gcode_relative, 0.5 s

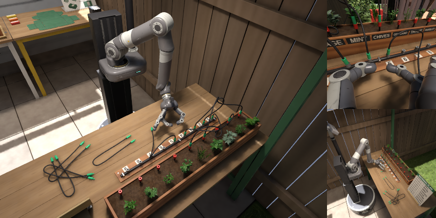R 596 123 901, 88 -21 -42, -25 -97 -3, 24, tips 0 -25 157, 30 125 157, 0 22 160, -30 124 157. Base. Camera 1258 -405 1873, -59 39 -70, 52 85 4

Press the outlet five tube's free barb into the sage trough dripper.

G91 G1 X-19.5 Y-62.2 Z-1.9 A13.0 B22.6 C4.6 S24.1
